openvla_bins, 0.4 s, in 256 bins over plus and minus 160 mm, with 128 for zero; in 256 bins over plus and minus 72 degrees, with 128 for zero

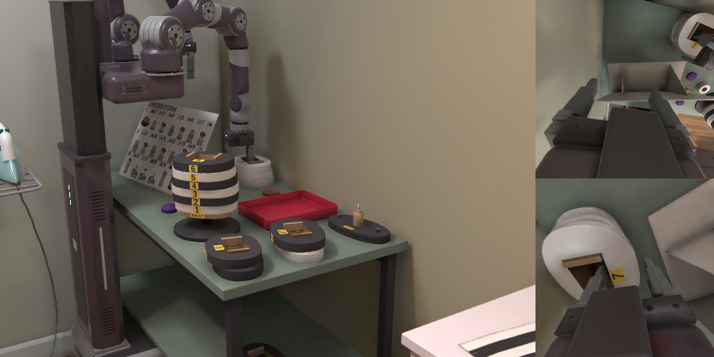R -104 -53 2220, -5 93 35, -91 10 -39, 68. L -309 -386 2321, 0 96 28, 51 24 -83, 94. Base. Camera 1366, -1 -96 -28

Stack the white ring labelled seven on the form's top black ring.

128 130 128 128 129 127 184 128 128 128 128 128 128 255 128 128 128
